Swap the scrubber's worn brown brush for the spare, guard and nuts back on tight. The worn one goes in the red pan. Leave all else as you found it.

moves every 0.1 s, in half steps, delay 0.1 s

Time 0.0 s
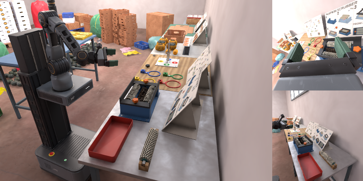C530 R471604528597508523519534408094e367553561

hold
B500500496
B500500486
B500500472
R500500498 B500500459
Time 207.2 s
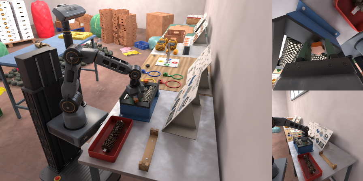C530 R499664497500600500413500451043e418588499

R500500500500502500460
R500500500500500500460
hold
hold
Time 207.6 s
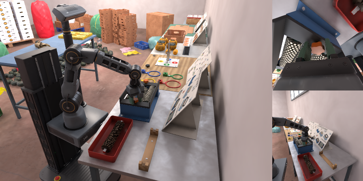C530 R499664497500600500412500452043e418588499

R500500500500500500465
hold
hold
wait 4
R500500500500544500500
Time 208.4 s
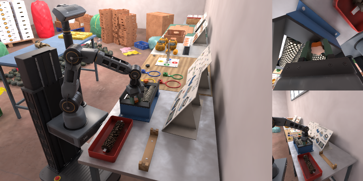C530 R499664497500600500413500452034e418588499

R500500500500586500500
R500500500500600500500
R500500498498602500500
R500500498498602500500
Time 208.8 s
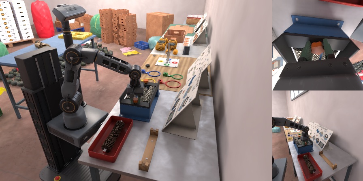C530 R499664497500600500400500509034e418588499

R498500498498604500500
R498500498498602500500
R498500498498602500500
R498500500498602500500
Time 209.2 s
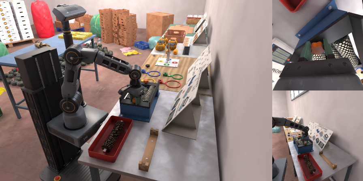C530 R499664497500600500435500576034e418588499

R498500500498604500500
R498500500498602500500
R498500500498602502500
R496500501498602502500
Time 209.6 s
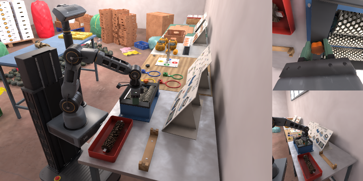C530 R499664496501600500508499600034e418588499

R496500501498602502500
R496500501498602502500
R496500501498602502500
R498500500498604502500
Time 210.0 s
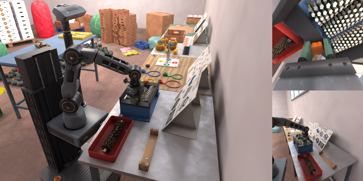C530 R499664496501600500575499566034e418588499

R498500502498602502500
R498500502498602502500
R498500502500602502500
R498500502500602502500
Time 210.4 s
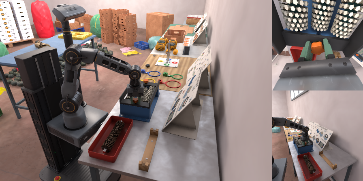C530 R499664496501600500600499495034e418588499

R498500502500602502500
R498500502500602502500
R498500502500604502500
R500500502500602502500
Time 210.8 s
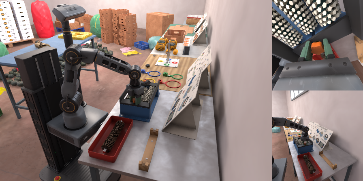C530 R499664496501600500568499427034e417588499

R500500502500596502510
R500500502500560500509
hold
hold
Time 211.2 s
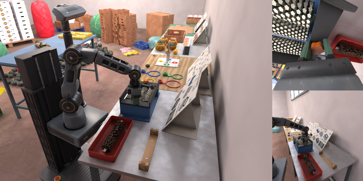C530 R499664496500600500519500402034e418588499

hold
hold
R500500500500492500500
R500500500500456500500
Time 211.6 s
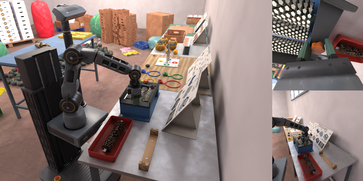C530 R499664497500600500520500402043e418588499

R500500500500416502500
R500500500500398502500
R500500500502394500500
R500500500502394500500
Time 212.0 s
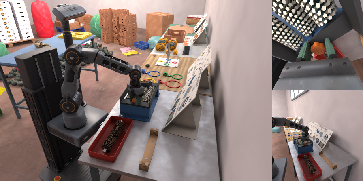C530 R499664497500600500573500431043e418588499

R500500498500394500500
R500500500500394500500
R500498500502394500500
R500500500502394500500
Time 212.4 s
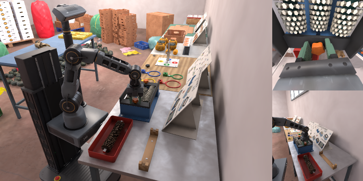C530 R499664497500600500600500505043e418588499

R500500500500394500500
R500500500500396500500
R500500500500394500500
R500500500500394500500
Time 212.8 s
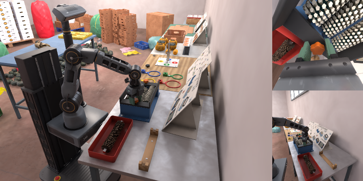C530 R499664497500600500567500575043e418588499

R500500500500394500500
R500500500500394500500
R500500500500394500500
R500500500500394500500
